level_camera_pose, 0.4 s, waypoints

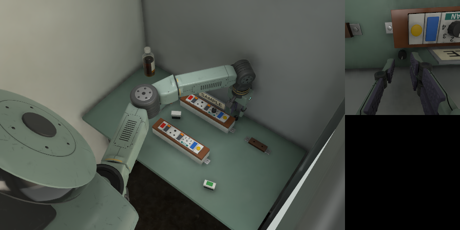R 256 1068 826, 7 99 8, -75 0 66, 29. Base. Camera 1130, -1 80 60, 100 1 0
R564767456507599508425500566029 B500500500

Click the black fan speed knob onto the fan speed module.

R564777457
